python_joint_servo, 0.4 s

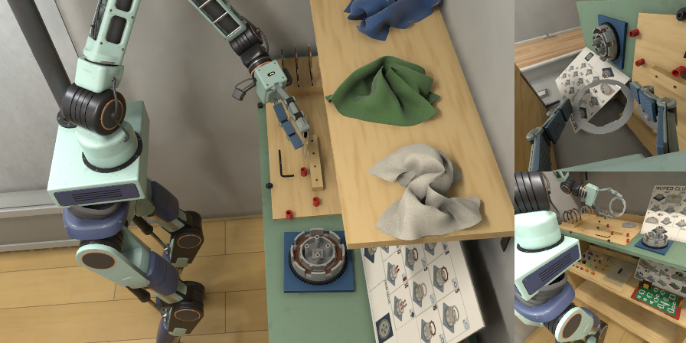R joints -55 37 -31 122 -64 56 60, 489 -42 1045, 37 -84 -40, -11 39 -91, 105. Torso joints 399. Base. Camera 412 -1011 2109, -2 63 -77, 99 -8 -9
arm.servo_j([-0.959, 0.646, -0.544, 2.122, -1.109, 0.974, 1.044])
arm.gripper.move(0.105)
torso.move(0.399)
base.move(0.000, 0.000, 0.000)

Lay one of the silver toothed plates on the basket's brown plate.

arm.servo_j([-0.626, 0.723, -0.506, 2.036, -1.042, 0.917, 0.474])
arm.gripper.move(0.100)
